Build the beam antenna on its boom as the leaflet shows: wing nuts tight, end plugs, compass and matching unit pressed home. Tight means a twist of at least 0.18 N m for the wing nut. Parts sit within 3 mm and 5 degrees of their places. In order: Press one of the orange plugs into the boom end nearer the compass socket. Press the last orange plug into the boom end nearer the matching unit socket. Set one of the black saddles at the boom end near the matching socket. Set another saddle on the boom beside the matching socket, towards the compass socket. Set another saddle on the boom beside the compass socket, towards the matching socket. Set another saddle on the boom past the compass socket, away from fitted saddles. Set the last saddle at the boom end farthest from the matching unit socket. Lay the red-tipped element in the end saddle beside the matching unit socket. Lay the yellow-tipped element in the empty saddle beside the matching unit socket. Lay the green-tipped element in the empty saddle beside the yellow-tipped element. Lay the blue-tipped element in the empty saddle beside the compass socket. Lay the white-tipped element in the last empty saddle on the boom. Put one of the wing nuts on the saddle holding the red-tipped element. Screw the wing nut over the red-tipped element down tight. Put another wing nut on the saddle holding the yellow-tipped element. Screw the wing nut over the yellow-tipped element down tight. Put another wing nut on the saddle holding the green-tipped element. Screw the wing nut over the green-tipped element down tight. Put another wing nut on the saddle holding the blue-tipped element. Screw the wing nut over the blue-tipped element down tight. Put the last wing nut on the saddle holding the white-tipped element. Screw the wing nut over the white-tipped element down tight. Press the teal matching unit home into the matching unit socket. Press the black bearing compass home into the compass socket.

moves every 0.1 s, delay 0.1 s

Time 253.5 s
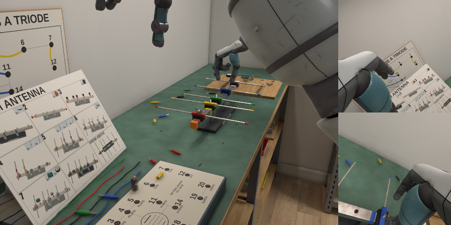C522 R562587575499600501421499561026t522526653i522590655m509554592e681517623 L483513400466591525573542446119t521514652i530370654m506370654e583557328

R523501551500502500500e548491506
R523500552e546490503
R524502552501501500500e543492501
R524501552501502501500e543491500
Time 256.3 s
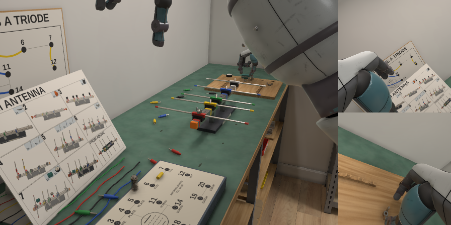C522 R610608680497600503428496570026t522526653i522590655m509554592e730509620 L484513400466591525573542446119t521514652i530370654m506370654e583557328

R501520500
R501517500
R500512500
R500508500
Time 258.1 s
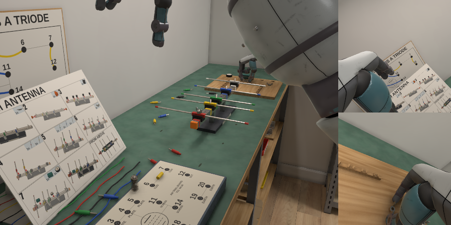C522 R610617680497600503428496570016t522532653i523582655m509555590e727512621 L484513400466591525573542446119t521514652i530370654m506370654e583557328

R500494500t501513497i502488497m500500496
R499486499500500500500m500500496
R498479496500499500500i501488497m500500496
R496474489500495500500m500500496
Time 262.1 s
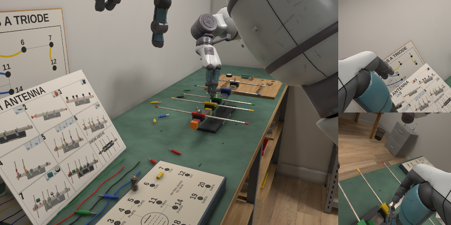C522 R539587522500600495504495400016t521532653i523581655m509556578e633522604 L483513400466591525573542446119t521514652i530370654m506370654e583557328

hold
hold
R500500500
hold
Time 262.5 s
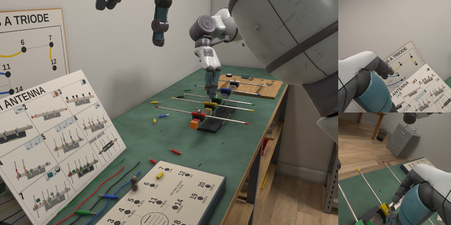C522 R538588521500600495505495400016t521532653i523581655m509556578e631523602 L484513401466591525573542446119t521514652i530370654m506370654e583557328

hold
R500501499501501500500
R501503499501502500500
R501505499
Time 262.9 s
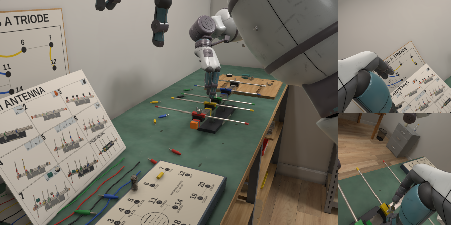C522 R538589521500600496505496400016t521532653i523581655m509556578e631523602 L483513400466591525573542446119t521514652i530370654m506370654e583557328

R500506499
R500506500
R500506500
R500507500
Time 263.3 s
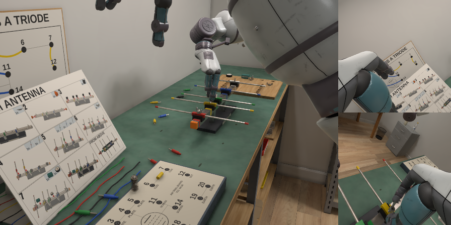C522 R539591521500600496504496400016t521532653i523581655m509556578e631524602 L483513400466591525573542446119t521514652i530370654m506370654e583557328

R500505500
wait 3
Rt501506499i501494499
Rt500501500i500499500
Rt500499500i500501500
hold
Rt500499500i500501500
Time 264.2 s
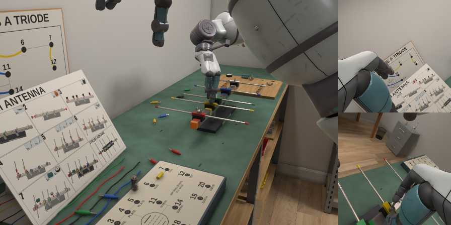C522 R539592521500600496504496400018t521531653i523583655m509556578e631525602 L484513400466591525573542446119t521514652i530370654m506370654e583557328

Rt500499500
Rt500495500i499505500m500500501
Rt500495500i499507499m500499507
Ri499505499
Rt500499500i500502500m500500507
R504500504501500500500m500500507
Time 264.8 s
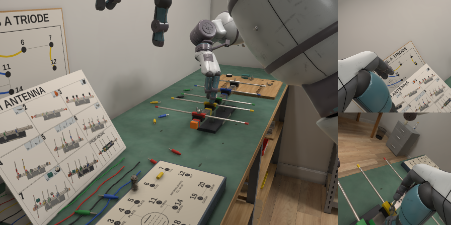C522 R539593521500600496504496400026t521526653i522590654m509555584e631525602 L483513400466591525573542446119t521514652i530370654m506370654e583557328

R510499512503500500500i500499500m500500507
R506498513503500501500
R491499505e493494497
R479500502m499500501
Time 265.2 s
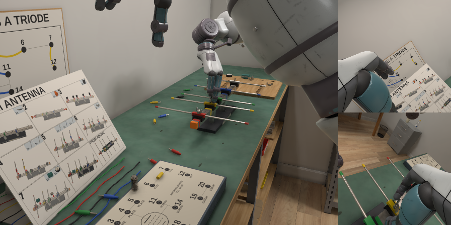C522 R541592524500600499504499400026t521526653i522591655m509555591e634524604 L483513400466591525573542446119t521514652i530370654m506370654e583557328

R476500510
R486500520
R501501525
R515501520i500497500
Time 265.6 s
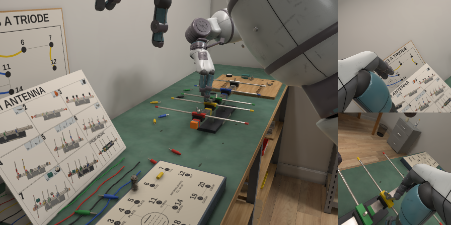C522 R533592528500600499504499400026t521526653i522591655m508555592e629524601 L483513400466591525573542446119t521514652i530370654m506370654e583557328

R524500509e519496513
R523500495i500496500
R517500481i500497500
R504502475
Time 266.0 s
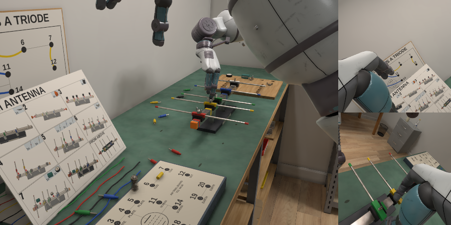C522 R542592532499600499503499400024t521526653i522587655m508554592e637523606 L484512401466591525573542446119t521514652i530370654m506370654e583557328

R489501476i499502500
R479500487i499504500
R475500501i499505500e481498488
R480500514i499504500
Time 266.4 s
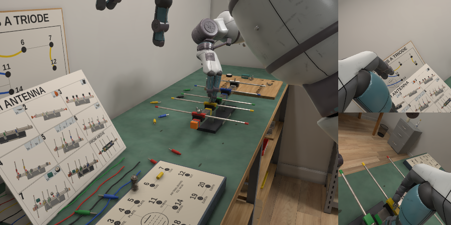C522 R539592524500600500504500400024t521526653i522586654m508555592e632524603 L484513400466591525573542446119t521514652i530370654m506370654e583557328

R491500523
R506500524
R518500518
R523500504i500496500
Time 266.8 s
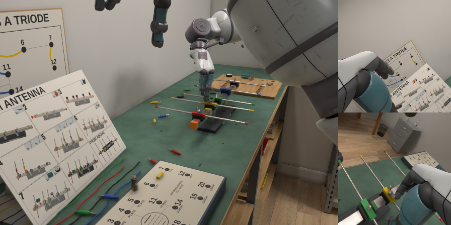C522 R536593532499600499504499400027t521526653i521593655m508555592e634524604 L483513400466591525573542446119t521514652i530370654m506370654e583557328

R523501490i500496500e512497508
R514501479i500497500
R500501474
R486501479i499502500
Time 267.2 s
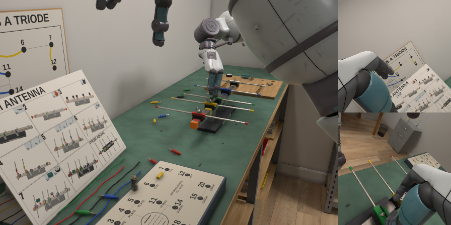C522 R543592530499600499503499400024t521526653i522587654m508554592e637523606 L484512401466591525573542446119t521514652i530370654m506370654e583557328

R476501490
R476500505i499504500
R483500519e493497496
R496500525i499501500
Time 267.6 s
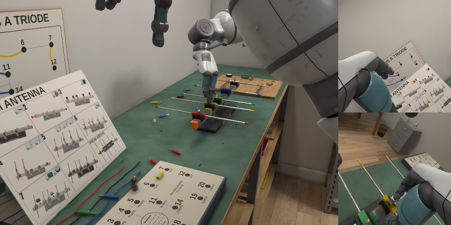C522 R535593525500600499504499400026t521526653i522590655m508555592e630525601 L483513400466591525573542446119t521514652i530370654m506370654e583557328

R510500523
R521501512i500497500
R525500499i500496500
R520500485i500496500e508498506
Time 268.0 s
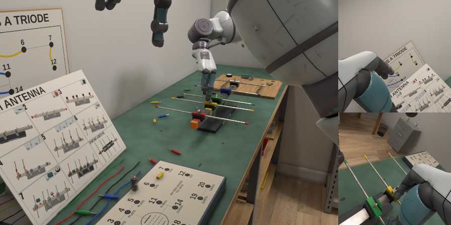C522 R537593533499600499503499400027t521526653i522592655m508555592e634524604 L483513400466591525573542446119t521514652i530370654m506370654e583557328

R510501476i500498500e496498499
R495501475
R482501482i499503500
R476500496
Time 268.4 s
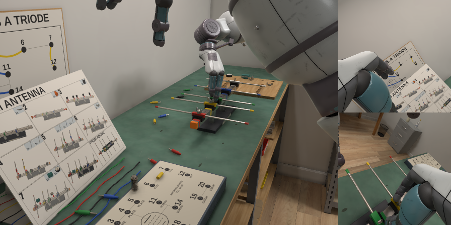C522 R542593526499600500504500400024t521526653i522586655m508554592e635524605 L484513401466591525573542446119t521514652i530370654m506370654e583557328

R477500511i499504500
R487500521
R501500525e508496506
R514500520i500498500
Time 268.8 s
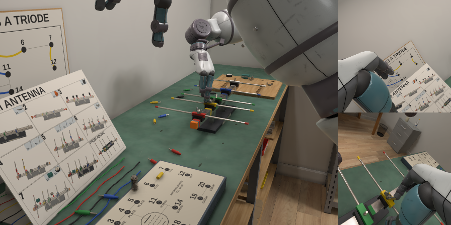C522 R534593528500600499504499400027t521526653i522592655m508555592e629525601 L483513400466591525573542446119t521514652i530370654m506370654e583557328

R523500509i500496500
R523501494500496500500i500495500
R515501481501489499500
R500501475501483499500i500499500
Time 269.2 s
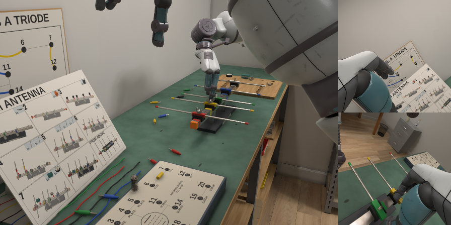C522 R541593532499600499505499400025t521526653i522588655m508554592e636524605 L484513401466591525573542446119t521514652i530370654m506370654e583557328

R485501475500480499500e463500474
R481501481500484499500i499503500
R487500490i499504500
Ri498503500
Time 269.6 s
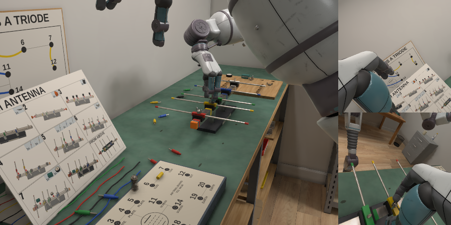C522 R538593523500600499529499404024t521526653i523587655m508555592e625524597 L483513400466591525573542446119t521514652i530370654m506370654e583557328

R499499501500500501500i499502500
hold
R500500500i499499500
R502501497t500504500i500499500
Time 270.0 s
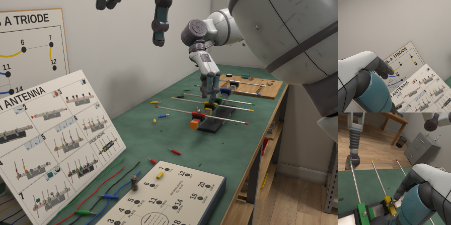C522 R537593523499600499530500405026t521526653i522591655m508555592e623524596 L484513401466591525573542446119t521514652i530370654m506370654e583557328

R505501494t500507500
R507501494t500510500
Rt500511500
Rt500505498i501489498m500500499
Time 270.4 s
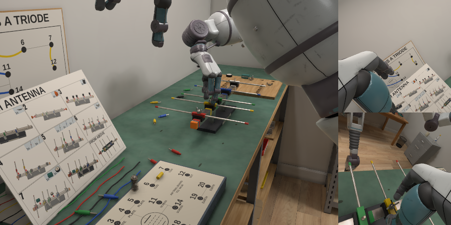C522 R538593521499600500530500405020t521533653i522591655m508555592e624525597 L483513400466591525573542446119t521514652i530370654m506370654e583557328

Rt500498500i500497500m500500501
Rt500499500i501496500
R500500499i500496501
R500500499500503500500i501491500
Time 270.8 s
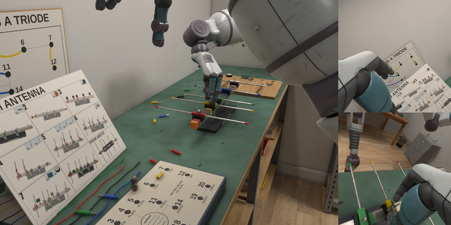C522 R539593521499600499530500405014t521536653i522586655m508554593e624525597 L483513400466591525573542446119t521514652i530370654m506370654e583557328

R500500500500510500500t500503500i500495500
R500500501500519500500i501495500e515497512
R501500500500527500500t501508498i502490497m500500498
R501499501500534500500t502520493i504477492m500499496
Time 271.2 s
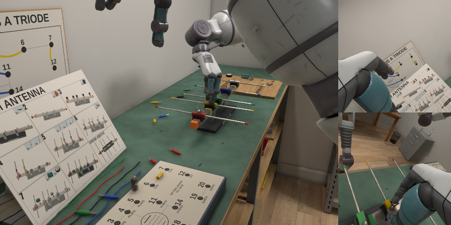C522 R538594521500600500517500401008t521539653i523579655m508554593e627525599 L483513400466591525573542446119t521514652i530370654m506370654e583557328

R501500501499538501500t503526491i504473490e530492522
R500499501499539501500m501500496
R501500502499537501500t504512496i502487495m501500496
R500502501499535501500t504503500i501492497m500500496e519485513
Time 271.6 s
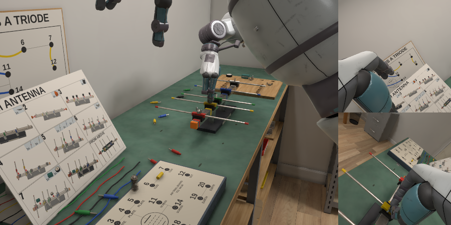C522 R539593521500600501467501406000t519553648i525567652m508554589e637521607 L484513400466591525573542446119t521514652i530370654m506370654e583557328

R499502501499534501500t504496502i500498499m500500496e515489510
R500502502500533501500t504490504i499505502m500500496e515505507
R500502503500531501500t504487504i498508502m500500496
R500502503500530501500t505489504m500501499
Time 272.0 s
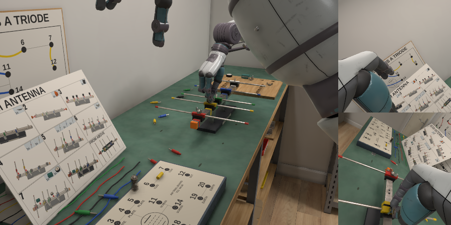C522 R539593521501600500427500432000t516553649i526567652m509554584e644518611 L484513400466591525573542446119t521514652i530370654m506370654e583557328

R500502503500527501500m500500503
R500502503501524501500m500500505
R500502503501521501500m500500505
R500502503500519501500t506489504m500500504
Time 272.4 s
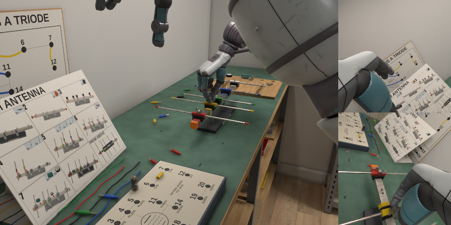C522 R539593520500600499407500463000t515552649i525567652m509554585e645522611 L484513400466591525573542446119t521514652i530370654m506370654e583557328

R501502503500516500500i498508503m500500504
R501502503501513500500
R501502503501508500500
R501503503501504500500
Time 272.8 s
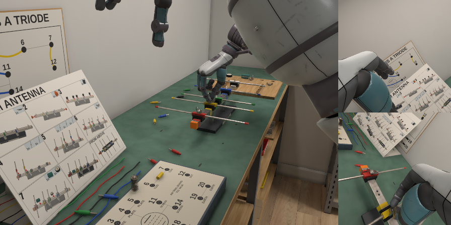C522 R539593520500600499401500484000t514551649i526567653m509554590e645526610 L483513400466591525573542446119t521514652i530370654m506370654e583557328

hold
hold
R500500501500500500500
hold
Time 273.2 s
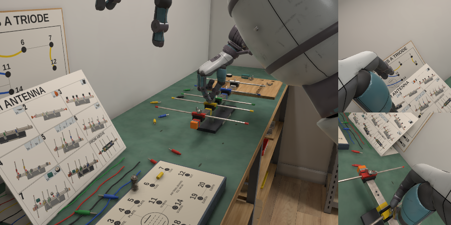C522 R539593520500600499401500487000t514551649i526567653m509554590e644527610 L483513400466591525573542446119t521514652i530370654m506370654e583557328

hold
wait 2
R501500500500500500500
hold
R501500500
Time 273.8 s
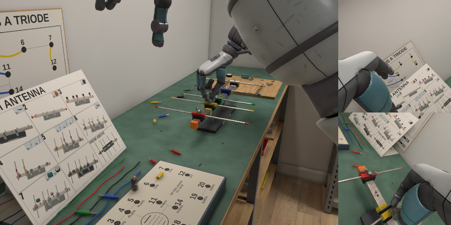C522 R538592520499600499401499486000t514549650i525571654m509554590e644526610 L483513400466591525573542446119t521514652i530370654m506370654e583557328

hold
Rm500500501
R503502502501498500500t507489503i499508501
R504504503501495499500t507482503i498514501m500500502
R504504503501490499500t506478503i497517501
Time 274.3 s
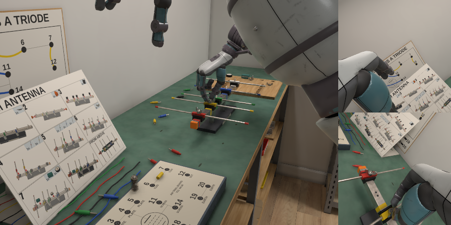C522 R538592520499600500401499483000t516549650i525574654m509554591e645526610 L483513400466591525573542446119t521514652i530370654m506370654e583557328

R504503502500486499500t505476503i497513500
R501495500500485500500t505484501i499506499
R500487502500488500500t501495500
R503484508t500501500e508484507
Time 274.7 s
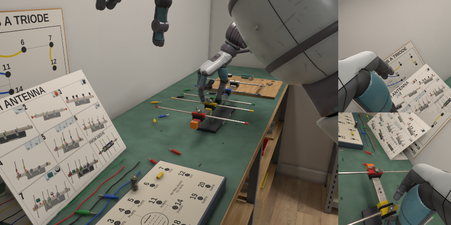C522 R539592521500600500406500465028t522524653i522590655m509554592e646524611 L484513401466591525573542446119t521514652i530370654m506370654e583557328

R508484518499500500500t499503500
R515489532499505500500
R522497544500508500500
R526502550500509500500e547495517
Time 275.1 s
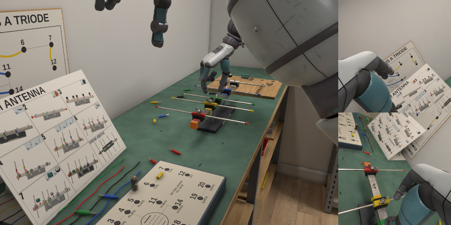C522 R543586531500600500406499467026t522526653i522590654m509554592e653519615 L483513400466591525573542446119t521514652i530370654m506370654e583557328

R526502551500510500500e548493516
R525502551500510500500e548493513
R524504551500510500500e547495511
R524502552500510500500e547494508
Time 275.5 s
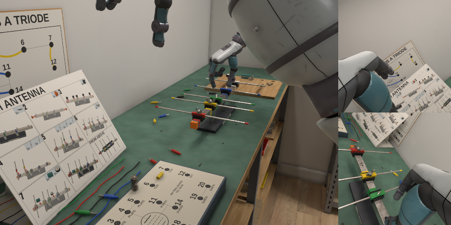C522 R554587552499600500402499480026t521526653i522590654m509554592e673517621 L484513400466591525573542446119t521514652i530370654m506370654e583557328

R526504552500510500500e546495506
R525502552500509500500e545493504
R526504552500509500500e542494502
R525502552501510500500e541493501
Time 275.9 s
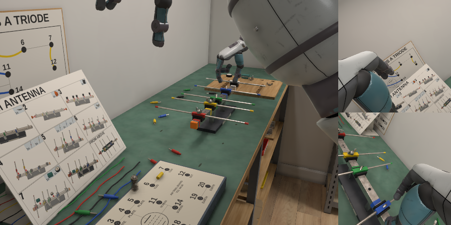C522 R564589574498600500400498494026t521526653i522590654m509554592e692514624 L484513400466591525573542446119t521514652i530370654m506370654e583557328

R525503551501510500500e538494499
R524502551500510500500e537493498
R525503552500510500500e536493497
R526504552500510500500e533493496
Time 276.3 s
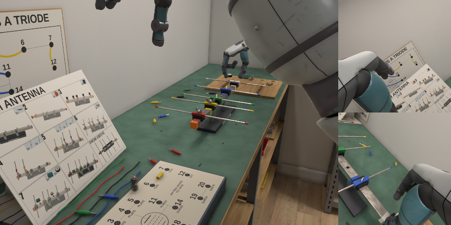C522 R575589595498600500400498508026t521526653i522590654m509554592e709511624 L483513400466591525573542446119t521514652i530370654m506370654e583557328

R525503552501510500500
R525502552501510500500
R525504551500509500500
R525503552500510500500
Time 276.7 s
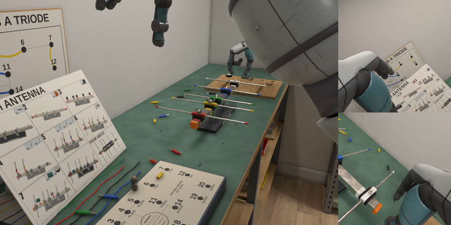C522 R585591617498600501402498522026t521526653i522590654m509554592e722509622 L484513400466591525573542446119t521514652i530370654m506370654e584557328

R525503552500510500500
R525502552501510500500
R525503552501510500500
R525505551501510501500
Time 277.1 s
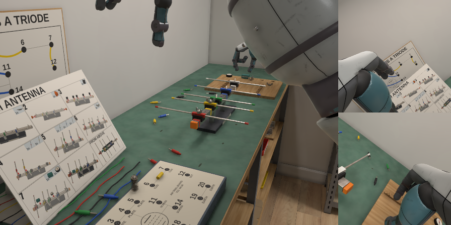C522 R596592639498600501407498536026t521526653i522590654m509554592e732507620 L484513400466591525573542446119t521514652i530370654m506370654e583557328

R525508551500510501500
R525512550500509500500
R524514550501510500500
R524517549501510500500
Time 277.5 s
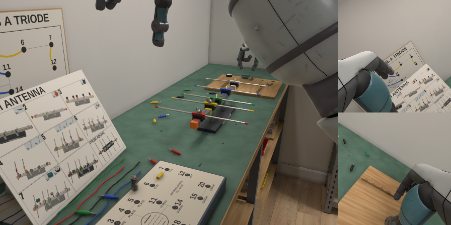C522 R606596660497600501412497548026t521526653i522590654m509554592e736506619 L484513400466591525573542446119t521514652i530370654m506370654e584557328

R524518549501510500500
R523517548501509500500
R521516544501509501500
R516512533501507501500
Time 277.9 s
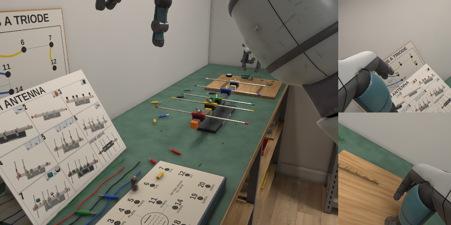C522 R616603680497600502420497560026t521526653i522590654m509554592e736507619 L484513400466591525573542446119t521514652i530370654m506370654e583557328

R511508522501505500500
R505503510
hold
R500500500
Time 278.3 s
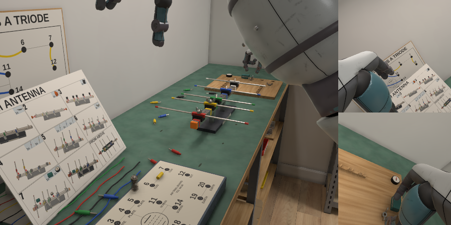C522 R620606688497600502423496564026t521526653i522590654m509554592e735508619 L483513400466591525573542446119t521514652i530370654m506370654e583557328

hold
R500501500
R500505500
R500510499
R500516499
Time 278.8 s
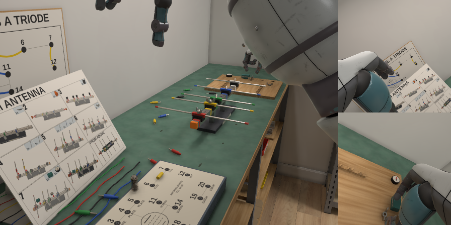C522 R620607688497600503423496564026t521526653i522590654m509554592e735509619 L484513400466591525573542446119t521514652i530370654m506370654e583557328

R500520500500501500500
R500519500
R500516500
R500512500
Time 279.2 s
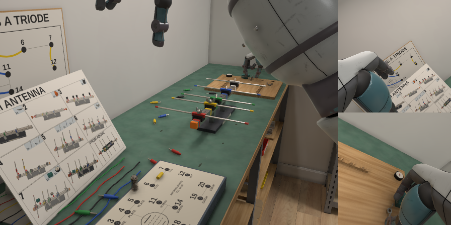C522 R620614688497600502424496565026t521526653i522590654m509554592e733511619 L483513400466591525573542446119t521514652i530370654m506370654e584557328

R500508500
hold
R500501500
hold
